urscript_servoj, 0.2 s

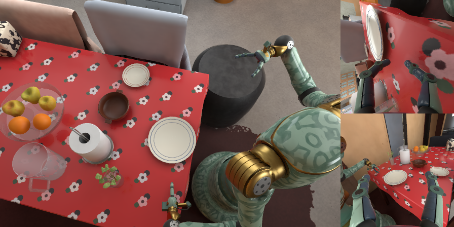R joints 25 32 -1 118 114 -76 49, 350 -87 264, 4 100 -7, 100 -5 -9, 83, tips 0 -49 96, 0 49 97. L joints -32 3 66 116 90 -91 -79, 146 348 35, 70 -42 -58, -50 29 -82, 21, tips 0 17 96, 0 -16 96. Torso joints 333. Camera 80 382 959, 33 -19 -92, -52 -85 -1
servoj([0.4287, 0.5514, -0.0129, 2.0570, 1.9815, -1.3308, 0.8541]) # right
rq_move(0) # right
set_thumb([0.000, -0.049, 0.096]) # right
set_index([0.000, 0.049, 0.097]) # right
servoj([-0.5540, 0.0545, 1.1573, 2.0162, 1.5730, -1.5875, -1.3868]) # left
rq_move(189) # left
set_thumb([0.000, 0.017, 0.096]) # left
set_index([0.000, -0.016, 0.096]) # left
set_torso([0.333])

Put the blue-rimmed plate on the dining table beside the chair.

servoj([-0.5544, 0.0569, 1.1586, 2.0158, 1.5748, -1.5882, -1.3847]) # left
rq_move(188) # left
set_index([0.000, -0.016, 0.097]) # left
